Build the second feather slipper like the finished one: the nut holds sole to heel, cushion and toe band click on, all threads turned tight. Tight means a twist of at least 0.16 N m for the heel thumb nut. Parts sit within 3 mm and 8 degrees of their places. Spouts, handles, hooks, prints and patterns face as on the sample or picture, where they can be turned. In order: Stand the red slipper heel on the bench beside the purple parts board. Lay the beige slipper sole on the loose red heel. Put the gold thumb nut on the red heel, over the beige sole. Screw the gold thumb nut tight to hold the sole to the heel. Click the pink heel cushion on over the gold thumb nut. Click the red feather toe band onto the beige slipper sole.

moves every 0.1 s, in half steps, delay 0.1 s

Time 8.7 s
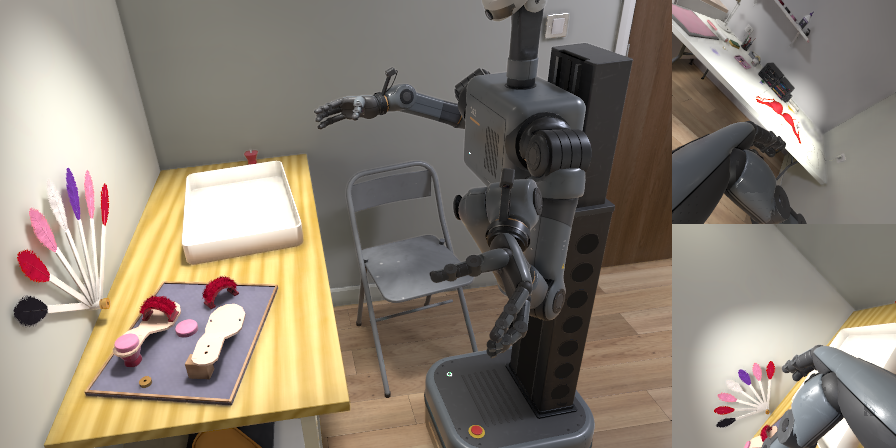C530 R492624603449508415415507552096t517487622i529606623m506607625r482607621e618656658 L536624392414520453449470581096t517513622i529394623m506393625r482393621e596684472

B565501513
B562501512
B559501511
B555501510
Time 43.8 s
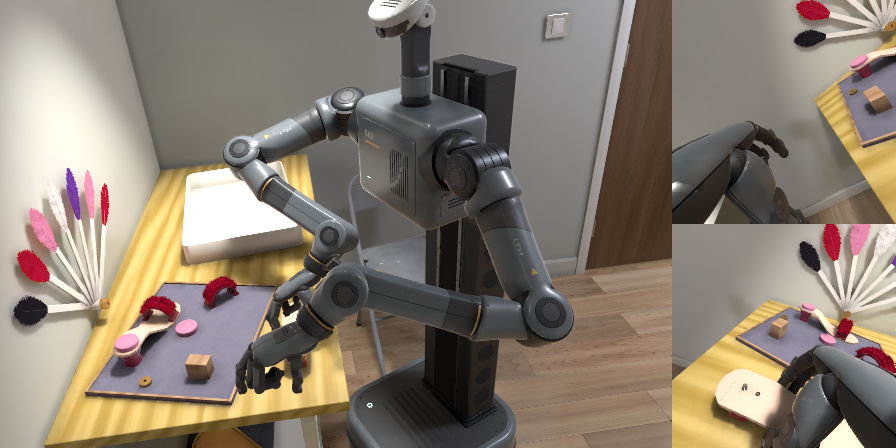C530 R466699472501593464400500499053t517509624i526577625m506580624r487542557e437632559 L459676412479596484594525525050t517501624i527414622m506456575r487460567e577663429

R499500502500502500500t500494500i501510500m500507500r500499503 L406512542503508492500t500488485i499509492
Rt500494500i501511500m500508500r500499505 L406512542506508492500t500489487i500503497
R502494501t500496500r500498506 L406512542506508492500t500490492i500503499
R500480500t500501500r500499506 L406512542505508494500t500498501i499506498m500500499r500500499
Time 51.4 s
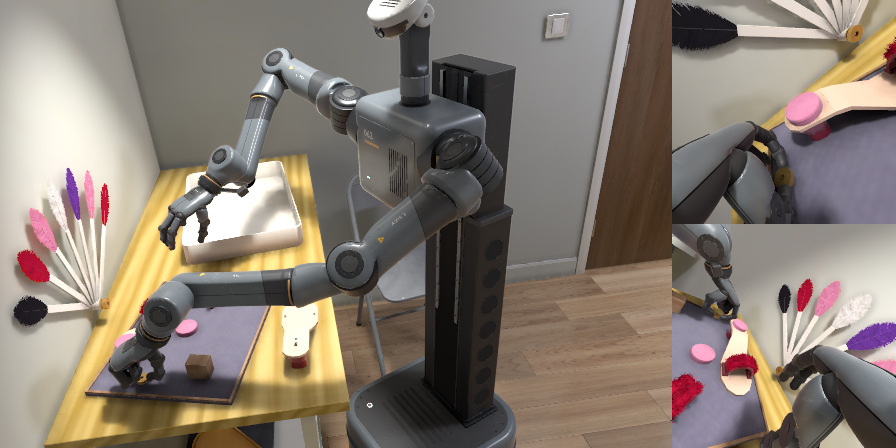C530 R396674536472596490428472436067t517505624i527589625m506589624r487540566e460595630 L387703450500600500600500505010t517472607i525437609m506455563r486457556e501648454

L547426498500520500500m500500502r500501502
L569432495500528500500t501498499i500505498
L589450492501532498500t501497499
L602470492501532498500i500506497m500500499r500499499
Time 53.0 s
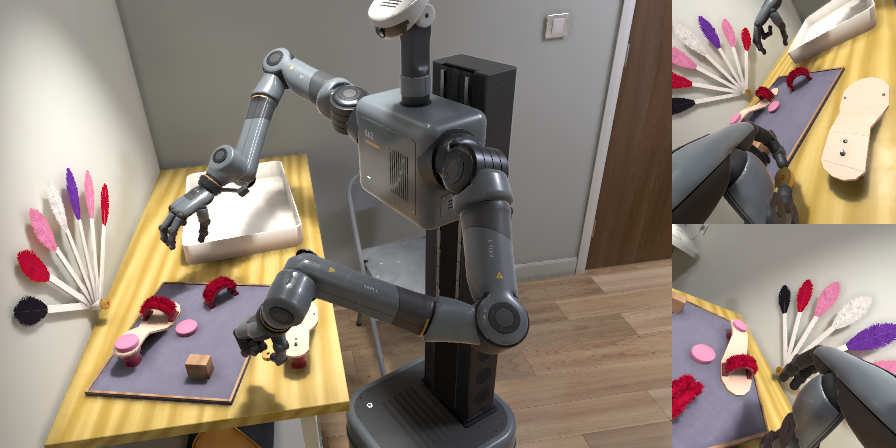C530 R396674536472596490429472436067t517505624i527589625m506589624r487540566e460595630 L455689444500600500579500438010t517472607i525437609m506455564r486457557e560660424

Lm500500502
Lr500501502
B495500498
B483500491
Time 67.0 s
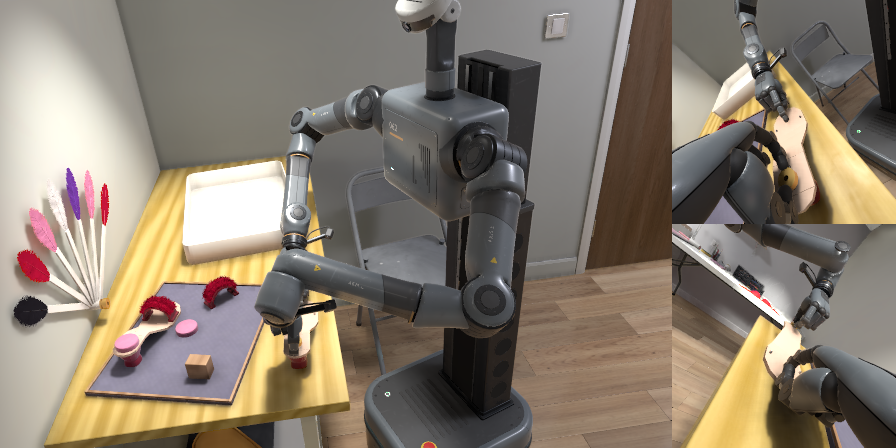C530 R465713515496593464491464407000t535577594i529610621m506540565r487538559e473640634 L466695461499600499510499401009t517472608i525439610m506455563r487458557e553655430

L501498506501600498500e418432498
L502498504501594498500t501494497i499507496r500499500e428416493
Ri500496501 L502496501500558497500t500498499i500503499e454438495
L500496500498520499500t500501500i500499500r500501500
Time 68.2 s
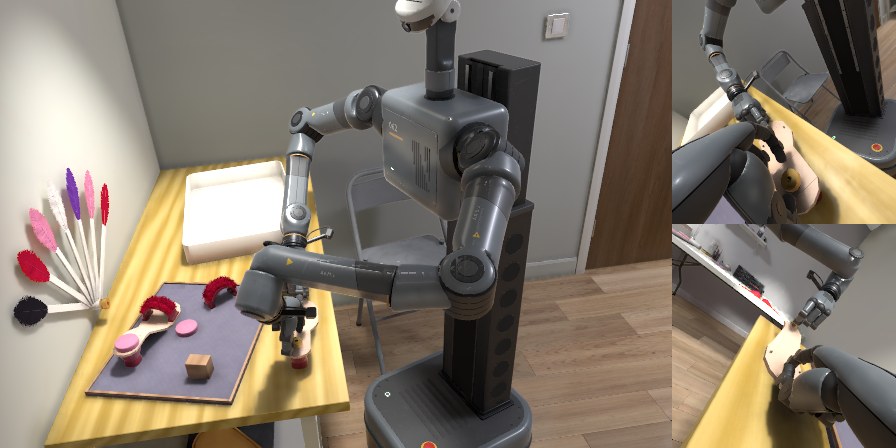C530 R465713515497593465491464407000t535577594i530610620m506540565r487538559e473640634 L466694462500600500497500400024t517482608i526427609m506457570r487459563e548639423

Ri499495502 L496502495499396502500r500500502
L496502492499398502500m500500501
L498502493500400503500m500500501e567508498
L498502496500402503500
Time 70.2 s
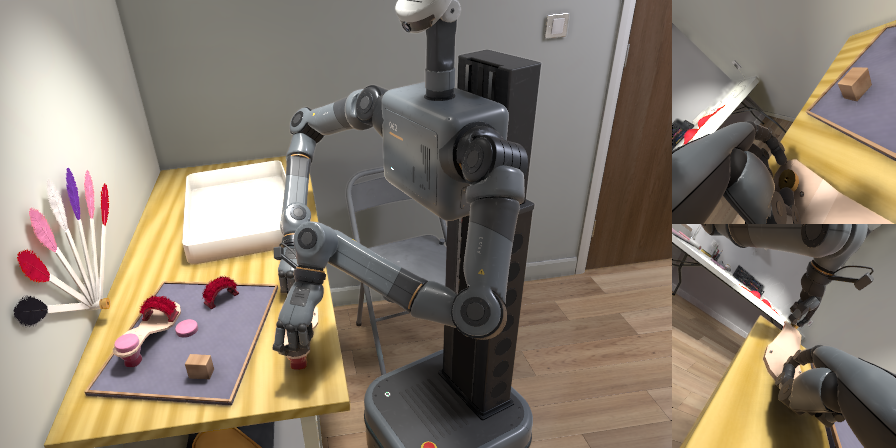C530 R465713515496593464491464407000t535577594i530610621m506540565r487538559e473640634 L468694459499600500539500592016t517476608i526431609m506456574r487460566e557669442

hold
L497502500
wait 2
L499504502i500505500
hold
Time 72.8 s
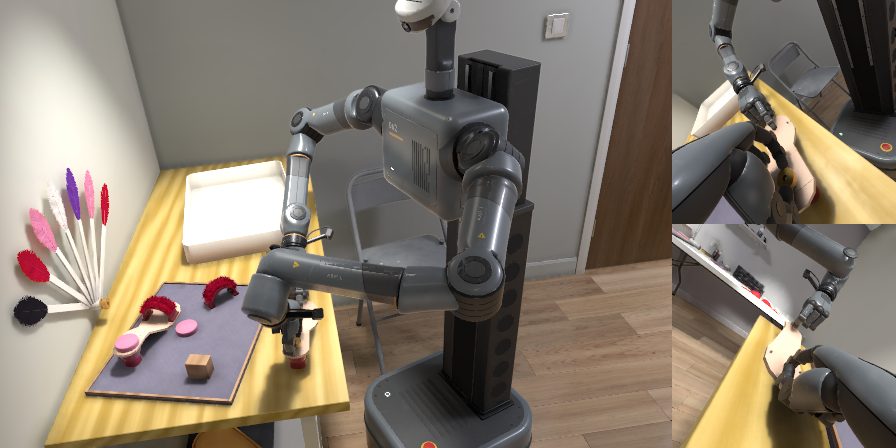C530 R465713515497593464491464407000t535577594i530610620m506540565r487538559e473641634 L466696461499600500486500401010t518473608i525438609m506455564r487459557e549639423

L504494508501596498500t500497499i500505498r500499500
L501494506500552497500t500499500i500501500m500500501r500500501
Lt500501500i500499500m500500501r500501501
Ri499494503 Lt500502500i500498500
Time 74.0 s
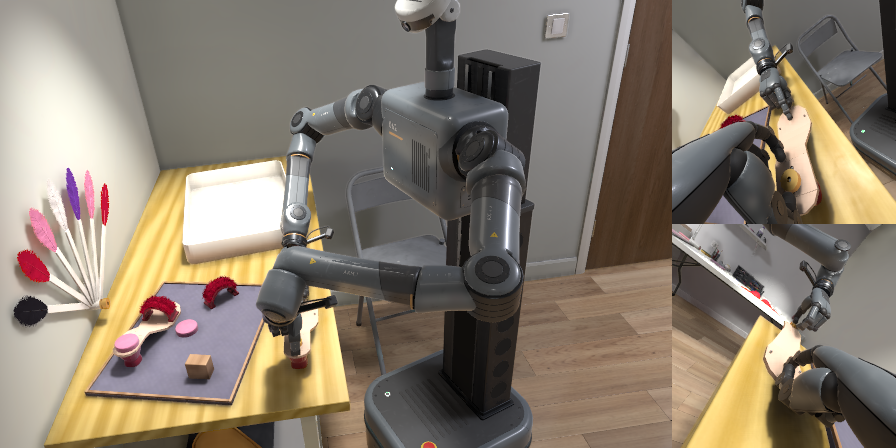C530 R465713515497593464491464407000t535577594i530611621m506540565r487538559e473640634 L465695461500600499535499406023t517481608i526426609m506456573r487460564e556638421

L500504493499398502500
Ri500495501 L501504496499402502500e560522503
R498508503i500494502 L500502497500404503500
R498508503 L501502498498402503500e533562525
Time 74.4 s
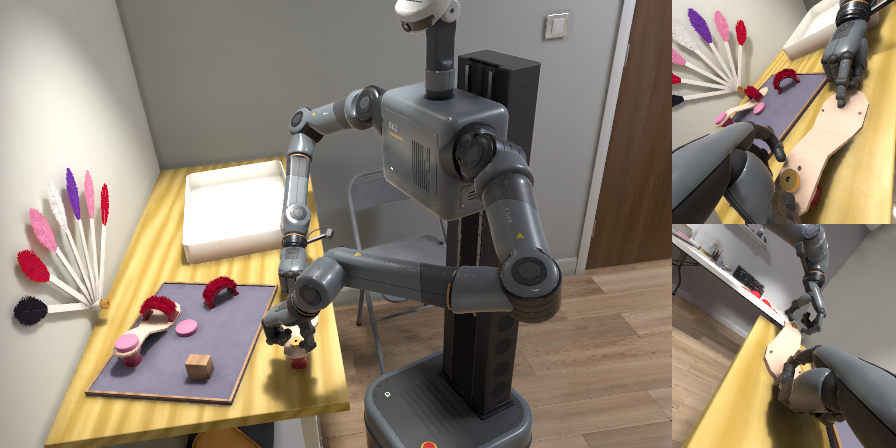C530 R465713515497593464491464407000t535577594i530611620m506540565r487538559e473640634 L466695460501600500589499455023t517481608i526426609m506456574r487460566e570639419

L502500497498398503500
L504502495498396503500
R498510503i499494502 L504502495496398502500t500496500i499504500
L504502498497398500500t501498499i500502499
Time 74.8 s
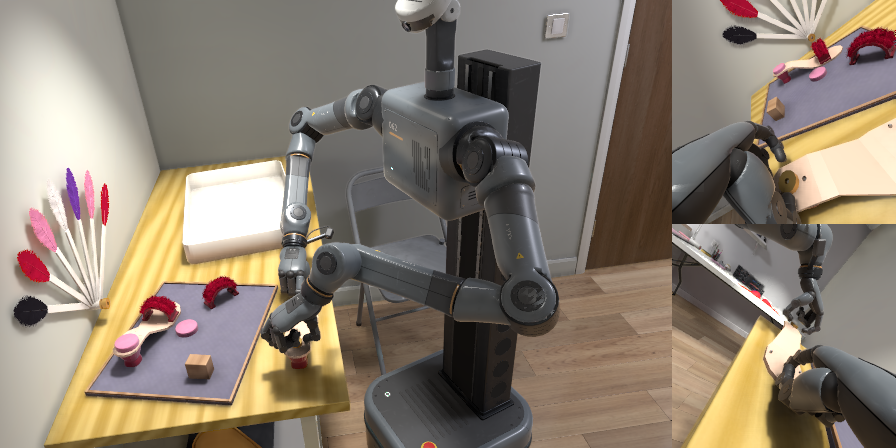C530 R465713515497593465491464407000t535577594i530610620m506540565r487538559e473640634 L467695459500600501596500530023t517481608i526426609m506456574r487460566e574653426

L506502499497396500500t500499500i500501500
L506502499497396500500i500501500
L506502502497410500500t500498500i500504499m500500499e432542557
Ri499493502 L503500502496450499500i500502500m500500501
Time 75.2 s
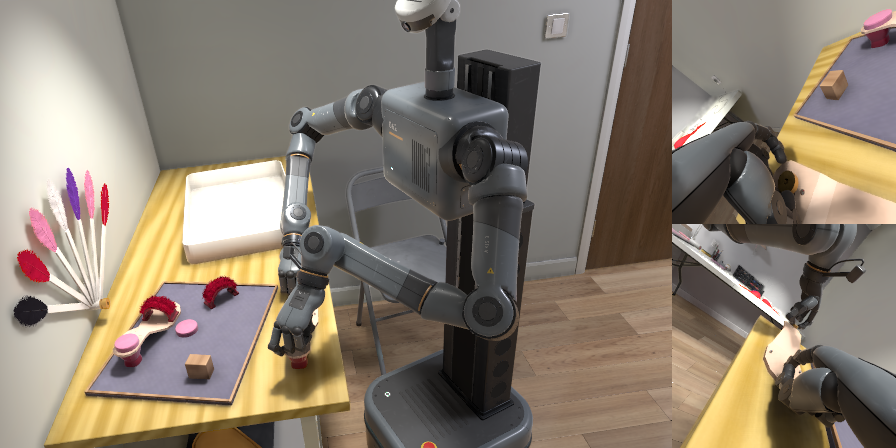C530 R465713515497593465491464407000t535577594i530610620m506540565r487538559e473640634 L468695459499600501548499587020t517479608i526429609m506456574r487460566e562667439

Li500502499m500500501
L500500500498498499500t501495499i500505499m500500498r500499498
Lt501492498i500507497r500500497
L500502500t500496499i500504499m500500497
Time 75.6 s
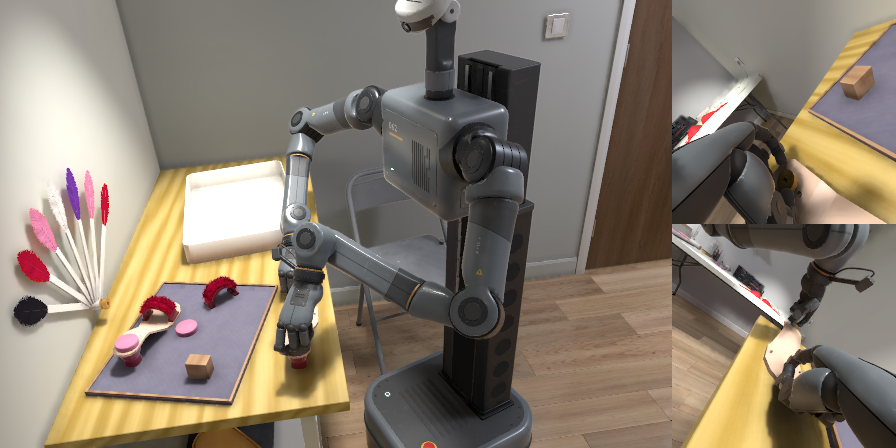C530 R465713515497593465491464407000t535577594i530610620m506540565r487538559e473640634 L468695459500600500536500593015t518476607i526433608m506456574r487460565e557670443

L500502500t500497499i500501500m500500497r500500497
L503502500i500500501m500500497r500500497
Ri499492503 Lt500497500m500500497r500499498
L500502500500502500500t500497500i500502500
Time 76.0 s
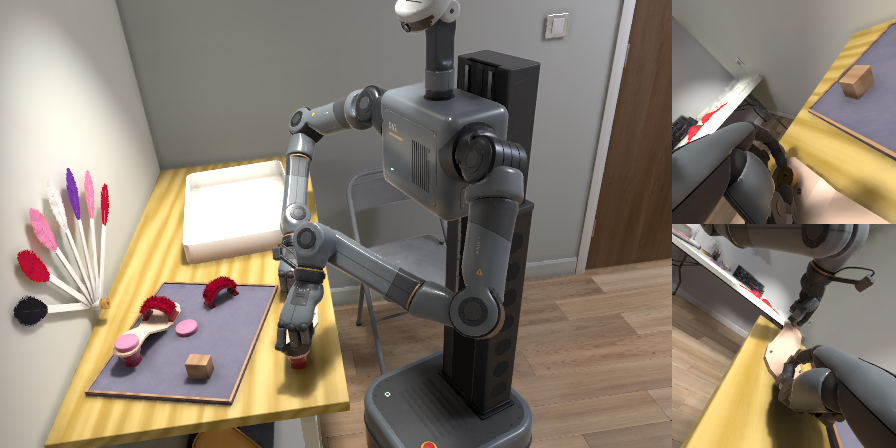C530 R465713515497593465491464407000t535577594i530611620m506540565r487538559e473640634 L468695459500600499536501593011t518473607i526436607m506456570r487460561e557670443

hold
Lt500497500i500503500
L500504497501502498500
L500504497501514498500
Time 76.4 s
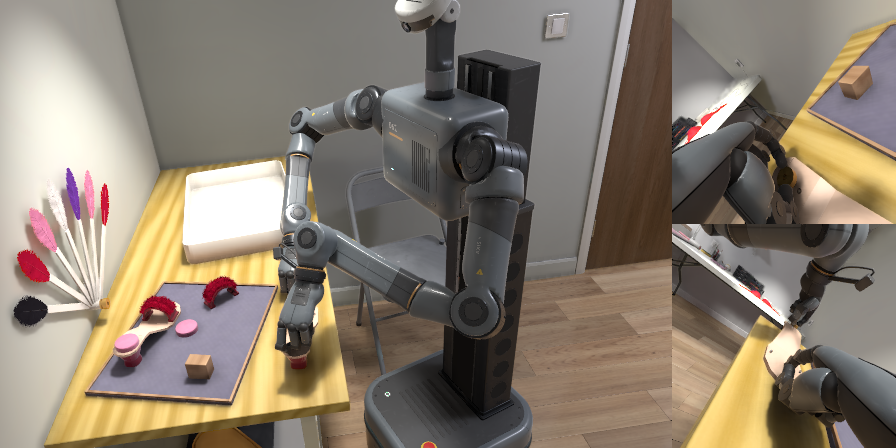C530 R465713515497593465491464407000t535577594i530611620m506540565r487538559e473640634 L468695459500600499537501593010t518473607i525436608m506456569r487459561e557670443

Ri499491503 L497504498501552498500t500497499
L494504498501586498500
L494504498503600500500e570442438
L493504500503602500500
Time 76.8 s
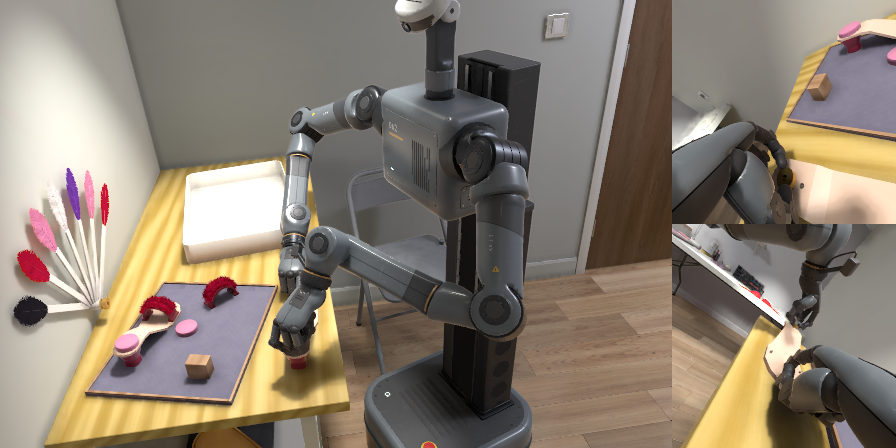C530 R465713515497593465491464407000t535577594i530610620m506540565r487538559e473640634 L468695459500600499574500567009t517472607i525437608m506456569r487459561e564665436

L493504500501602498500
L493504502503602500500
L494504505504602498500
L494502505504602498500
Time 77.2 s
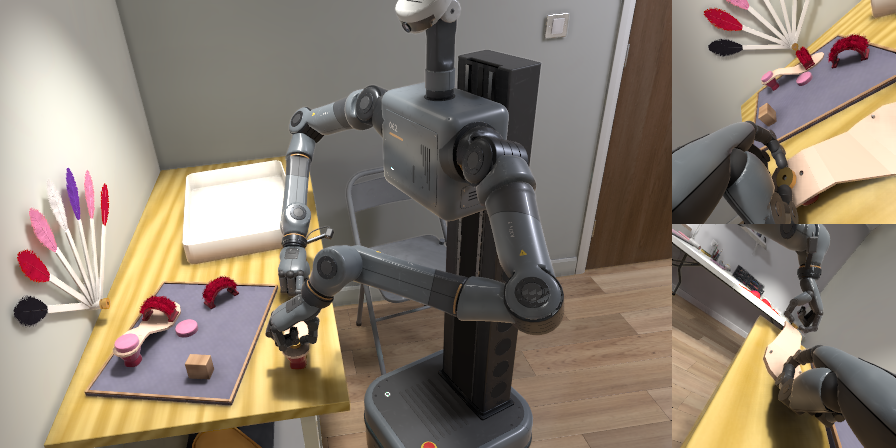C530 R465713515497593464491464407000t535577594i530610621m506540565r487538559e473640634 L467695459500600499600500497009t517472607i525437608m506456569r487459561e575651425

Ri499492503 L494502505503600500500
L496502505503598500500
L498500506503598500500
L498500509504600498500
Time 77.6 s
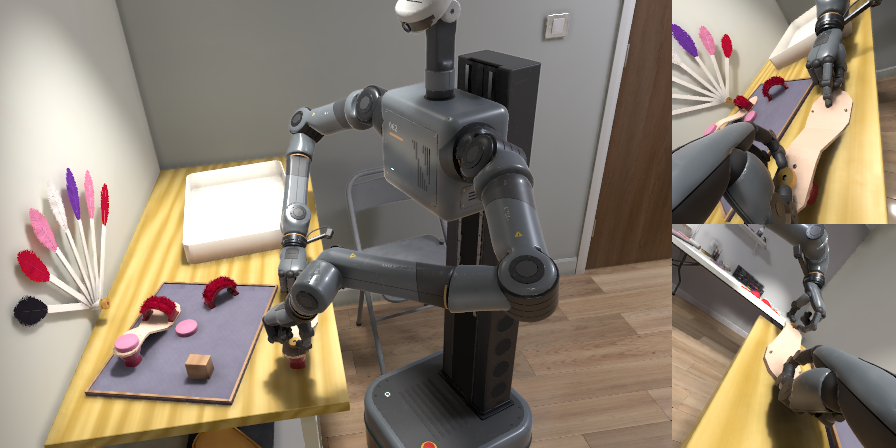C530 R465713515497593464491464407000t535577594i530610621m506540565r487538559e473640634 L466695460500600499571499429009t517472607i525437608m506456569r487459561e569638419

L500500510504602498500
L502500511503602500500
R499510504 L502500511501602498500t502497499
R499508504 L503500510501602498500
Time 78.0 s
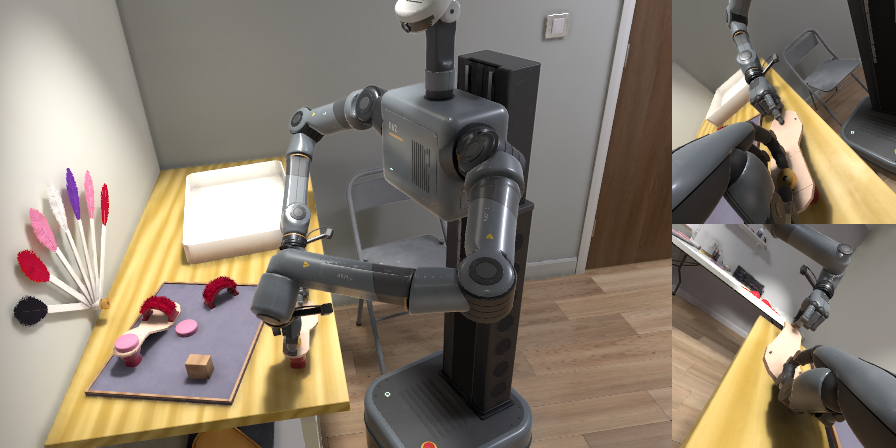C530 R465713515497593464491464407000t535577594i529609621m506540565r487538559e473640634 L466696461499600500502500400010t517473608i525437608m506456569r487459561e553639422

L504500508501602498500e416492534
Ri500494502 L505500506498592499500t500497499e429486531
L502500504498554499500t500499500i500501500
Ri500495502 L502498501498518499500t499501500i500499500
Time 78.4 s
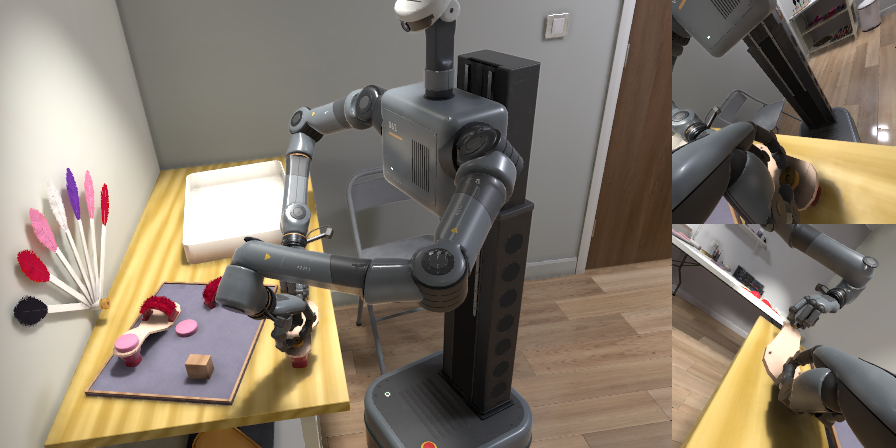C530 R465712515497593464491464407000t535577594i529608621m506540565r487538559e473640634 L467695463499600501437500422009t518472608i525438608m506456569r487459561e536638429

Lt499502500i500498500
Ri500495501 L501500498498490499500t499503500i500497500
L497500498498452499500t500504500i500495500m500500501r500500501
R499510502 L495502496497416500500t500507500i501491501m500500503r500501503
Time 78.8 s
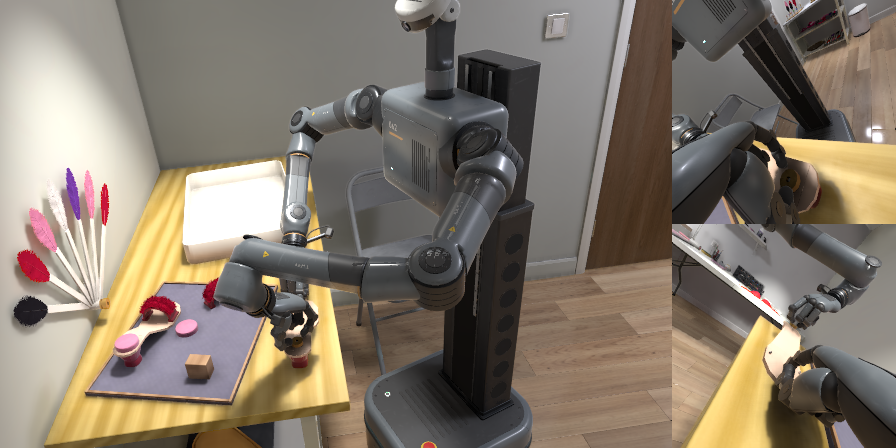C530 R465712515497593465491464407000t535577594i529609621m506540565r487538559e473640634 L467695463500600500441500419012t517475608i526436608m506456569r487459561e535637429

L495502494499400502500i501492501m500500505r500501504
L495500494499398502500r500500504
L495500494500398500500t500501500m500500503r500500503e587492471
R498508503 L496502495500398503500i500499500e585484474
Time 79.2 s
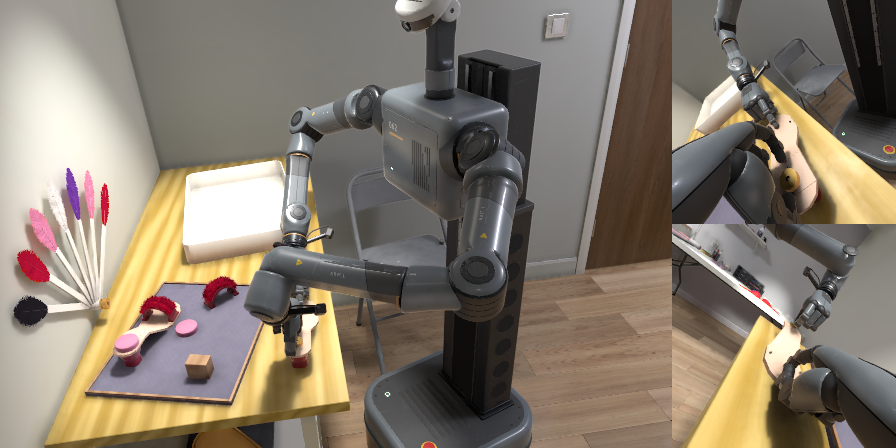C530 R465713515497593465491464407000t535577594i529609621m506540565r487538559e473640634 L466695462500600499511499401023t517481608i526427609m506456573r487460565e550639423

L498502493499398502500m500500501
L499502492499398502500
L499502494500400503500e565522504
L501502498499402504500e555552517
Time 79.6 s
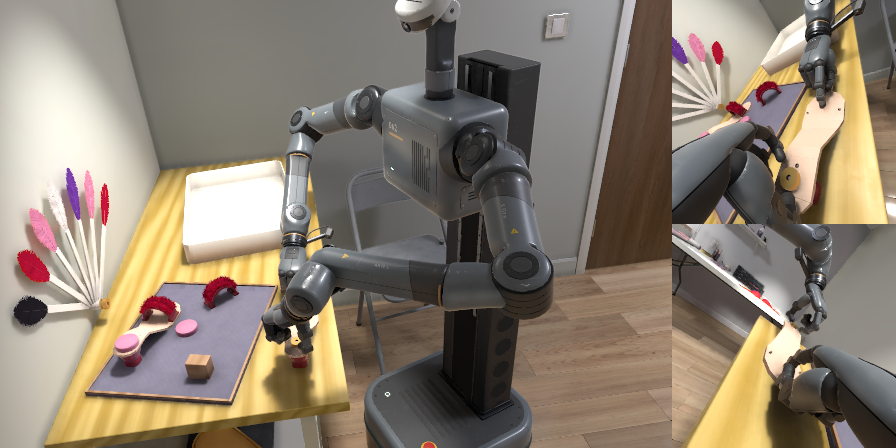C530 R465713515497593465491465407000t535577594i529609621m506540565r487538559e473640634 L466695460501600499577498436023t517481608i526427609m506456574r487460566e567635419

Ri500495502 L502502497498402503500
L502500497498400503500
L502500497498398503500
Ri500496502 L502500497498396503500t500497500i500503500
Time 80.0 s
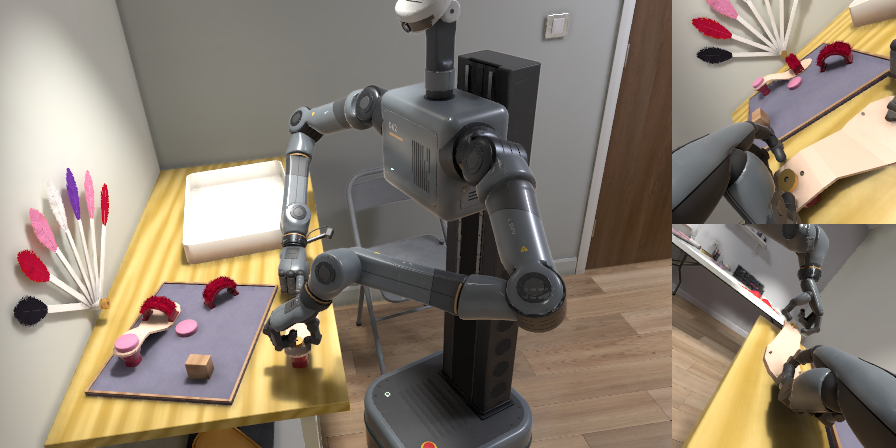C530 R465713515497594465491465407000t535577594i529609621m506540565r487538559e473640634 L467695460501600500600499506023t517481608i526427609m506456575r487460566e575648423

L505502496496396502500t500498500i500501500
L504500498497398500500t501496499i500504499m500500499r500500499
L503500500497398500500t500498500i500501500m500500501r500500501
L504500501497404500500t500498499i500503499m500500499r500500499
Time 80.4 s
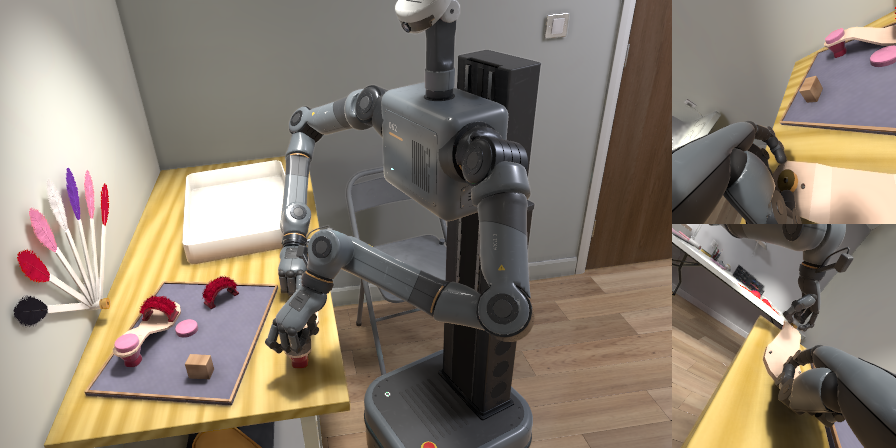C530 R465713515497593465491465407000t535577594i529610621m506540565r487538559e473640634 L468695459500600501567499574019t517478607i526429608m506456574r487460566e567663434

L503500502497440500500t500495499i499505498m500500497r500500497
L500500500497478500500t501493498i500508497r500500497
Lm500500497r500500497
Lt500502501i500496502m500500503r500500503
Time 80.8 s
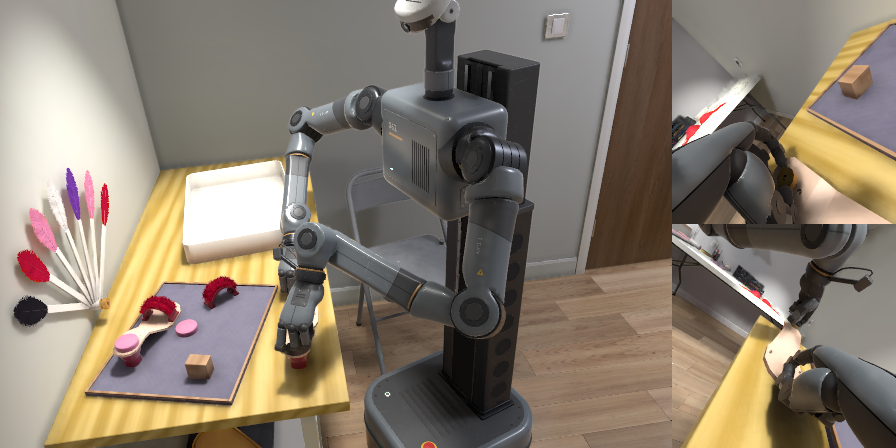C530 R465713515497593465491464407000t535577594i530610621m506540565r487538559e473640634 L468695459499600500536500593011t517474606i526436606m506456572r487460564e557671443

Lt500504501
Lt500502501i500498502
Lt500497499i499505499m500500499r500500499
L497502498t500495499m500500497r500500497
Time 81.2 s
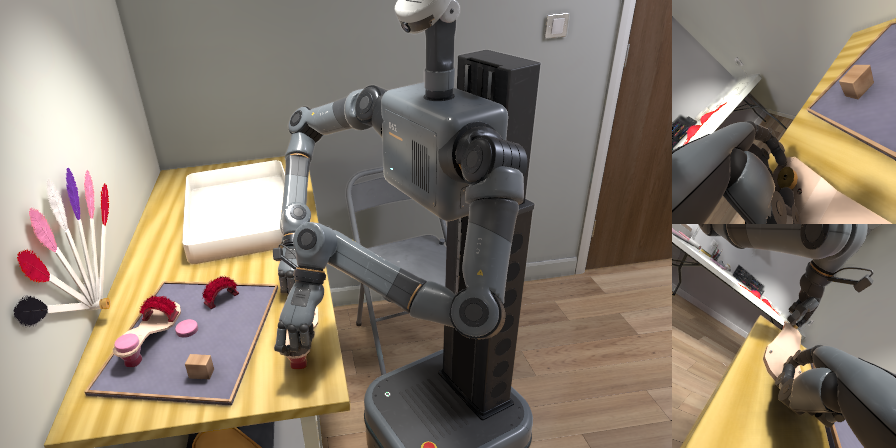C530 R465713515497594465491465407000t535577594i530610621m506540565r487538559e473640634 L468695459500600500536500593015t518476607i526432608m506456575r487460567e557671443

L497502498500502500500t500496501i500503501m500500501r500500501
L498500499t500501501i500503502m500500502r500500502
Ri500495501 Lt500499500i500500501m500500502r500500502
R499508502 L500502497501508498500t501496498i500503498m500500498r500499498
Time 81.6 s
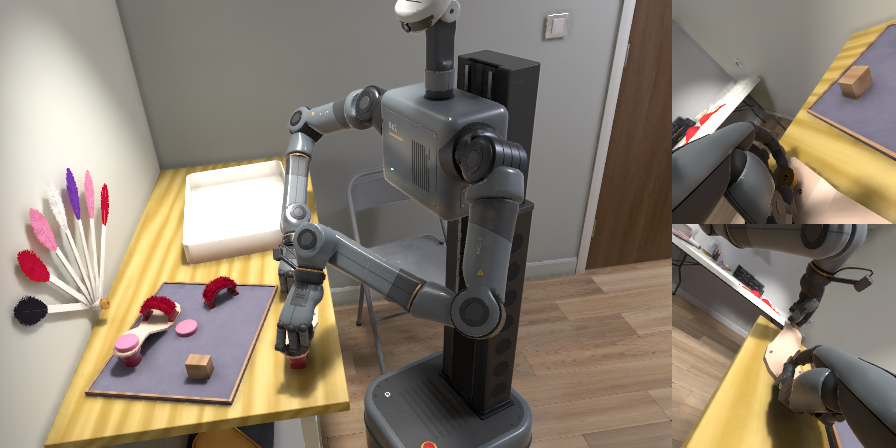C530 R465713515497594465491465407000t535577594i530610621m506540565r487538559e473640634 L468695459499600500537500593011t517474608i525437609m506456575r487460567e557670443

L497502498501544498500t501493497i500505496m500500497r500500497e532476464
R499508502 L494502498501582498500t500497499i500502498m500500497r500500497
L494502498501598498500t500497499i500503499m500500497r500500497
Ri500494503 L494502498503602500500t500496499i500504499m500500497r500500497e565436441
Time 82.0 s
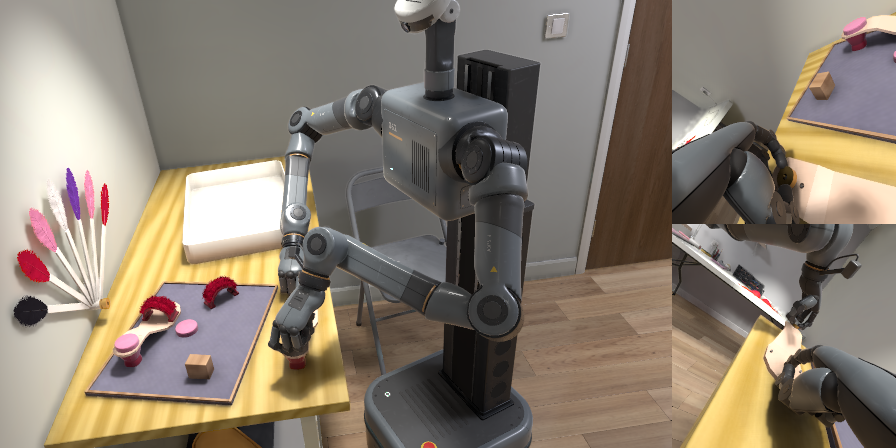C530 R465713515497594465491465407000t535577594i530611620m506540565r487538559e473640634 L467695459501600500572500570010t518473607i525437608m506456572r487460564e564666436

Ri500493503 L494502501503602500500t500495498i499505498m500500497r500500497
R498508503 L493500502503602500500i500506497m500500497r500500497
L495500504503602500500t501494498m500500497
L495500504503602500500t501492498i499509497m500500497r500499497
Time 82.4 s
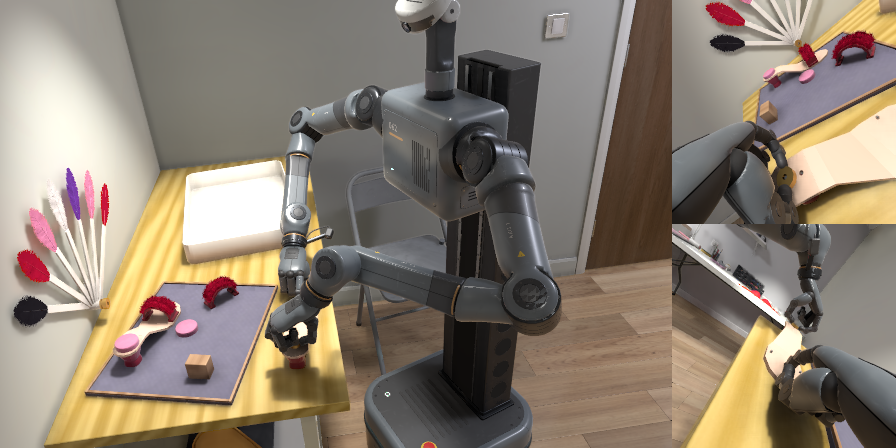C530 R465713515497593465491465407000t535577594i530611620m506540565r487538559e473640634 L466696459501600499600499500009t517472607i525437608m506456568r487460560e574651425

L496500505503600500500m500500497
L496500505503596500500m500500497r500499498
L498498506503598500500
L500498507503600500500
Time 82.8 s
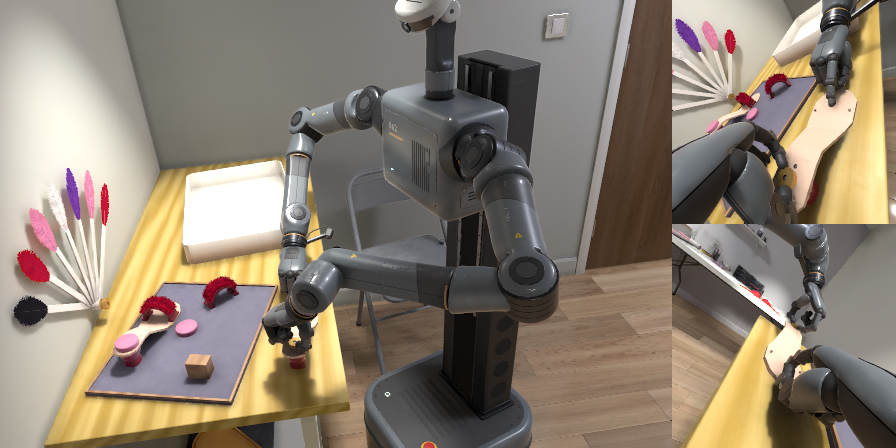C530 R465713515497593465491464407000t535577594i530611620m506540565r487538559e473640634 L466696460501600498573499432009t516473608i525437609m506456564r487458558e569638419

Ri499492502 L500498507504600498500t502492496m500499499r500499499
L501498508504602498500
L501498508503602500500
L504498508503602500500
